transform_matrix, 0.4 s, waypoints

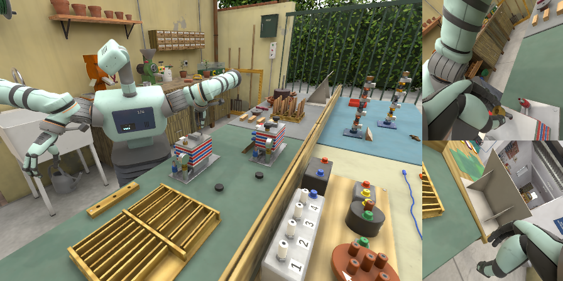R 494 -262 207, -6 -14 -99, 77 -64 5, 38, tips 12 14 104, 20 64 105, 5 65 105. L 308 290 195, 1 1 -100, 100 7 1, 14, tips 13 -24 104, 20 -50 106, 5 -51 105. Base. Camera 1145 48 537, -85 30 -44, 34 94 -3
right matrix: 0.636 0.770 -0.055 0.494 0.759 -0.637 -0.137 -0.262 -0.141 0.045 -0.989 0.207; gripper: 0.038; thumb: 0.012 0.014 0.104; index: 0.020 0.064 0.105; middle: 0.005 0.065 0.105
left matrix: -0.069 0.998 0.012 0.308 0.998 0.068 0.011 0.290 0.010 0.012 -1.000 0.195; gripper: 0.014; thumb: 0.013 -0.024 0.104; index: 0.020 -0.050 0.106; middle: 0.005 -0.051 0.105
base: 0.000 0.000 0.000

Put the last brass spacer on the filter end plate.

right matrix: 0.636 0.770 -0.055 0.495 0.759 -0.637 -0.137 -0.262 -0.140 0.045 -0.989 0.206; index: 0.020 0.065 0.105; middle: 0.005 0.064 0.105
left matrix: -0.094 0.996 0.000 0.308 0.996 0.094 0.005 0.289 0.005 0.000 -1.000 0.193; gripper: 0.001; thumb: 0.015 -0.040 0.099; index: 0.018 -0.041 0.103; middle: 0.005 -0.044 0.102
